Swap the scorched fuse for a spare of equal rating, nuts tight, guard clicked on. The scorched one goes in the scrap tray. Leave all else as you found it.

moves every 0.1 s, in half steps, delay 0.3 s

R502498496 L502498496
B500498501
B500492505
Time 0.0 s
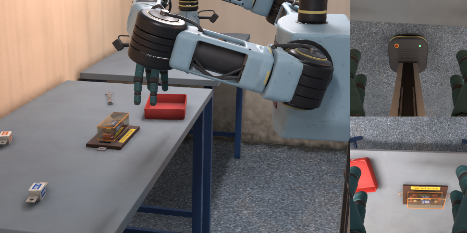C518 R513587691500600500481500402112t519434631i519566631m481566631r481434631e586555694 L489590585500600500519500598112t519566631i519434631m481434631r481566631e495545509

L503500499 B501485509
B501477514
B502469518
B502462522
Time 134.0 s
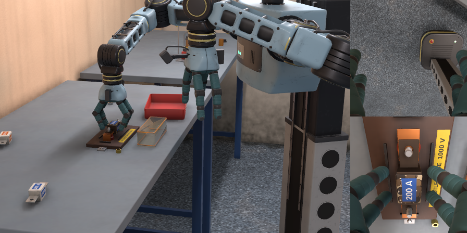C518 R455643684500600500597500477046t519468631i519531631m481531631r481469631e490562748 L517590558500600500476500597112t519566631i519434631m481434631r481566631e586560537

Rt500507497i500488497m500489497r500511497
Rt500512495i500481493m500481493r500519493
Rt500518494i500474490m500475490r500525490
Rt500515495m500477491
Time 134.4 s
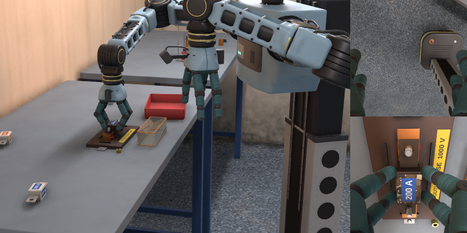C518 R455643684500600500597500477031t519477631i519523631m481523631r481477631e490562748 L517590558500600500476500597112t519566631i519434631m481434631r481566631e586560537

hold
R502494501
R502484501
R501470503
R501456503e503478504
R503442504e503474504
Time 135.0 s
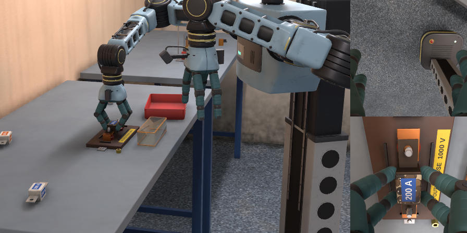C518 R455643684500600500597500477024t519480630i519520630m481520630r481480630e490562748 L517590558500600500476500597112t519566631i519434631m481434631r481566631e586560537

R504428502e504468504
R504436502
R502456501
hold
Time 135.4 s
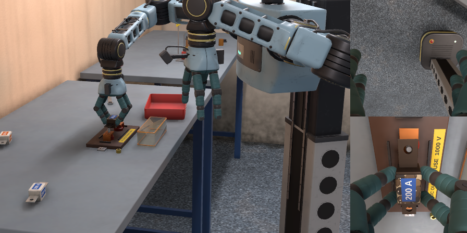C518 R454637684500600500597500477024t519480630i519520630m481520630r481480630e490559749 L517590558500600500476500597112t519566631i519434631m481434631r481566631e586560537

hold
hold
hold
B499501500
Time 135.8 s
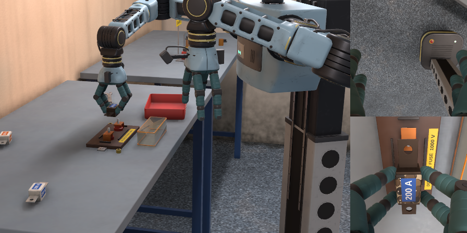C518 R455629684500600500597500477024t519480630i519520630m481520630r481480630e491556750 L517590558500600500476500597112t519566631i519434631m481434631r481566631e586560537

B493506500
B484514500
B478520500
B481518500
